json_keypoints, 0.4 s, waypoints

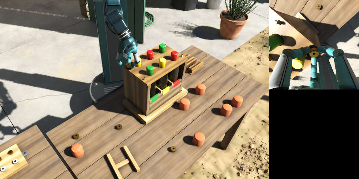R 611 -12 294, 0 0 -100, -74 -67 0, 26, tips 0 -22 151, 18 10 151, -18 11 151. Base. Camera 1495 -174 1037, -68 15 -72, 22 98 0
{"arm": {"points": [611.8, -12.6, 413.7, 628.5, 2.8, 293.7, 594.5, -27.6, 293.7], "thumb": [0.0, -21.5, 150.9], "index": [18.0, 10.4, 151.3], "middle": [-18.3, 10.6, 151.3]}, "base": [0.0, 0.0, 0.000]}

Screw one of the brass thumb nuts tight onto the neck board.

{"arm": {"points": [612.4, -12.8, 414.2, 620.2, -1.5, 294.2, 604.2, -23.7, 294.2], "thumb": [0.0, -12.9, 147.5], "index": [5.7, 3.8, 145.8], "middle": [-6.6, 3.7, 145.6]}}
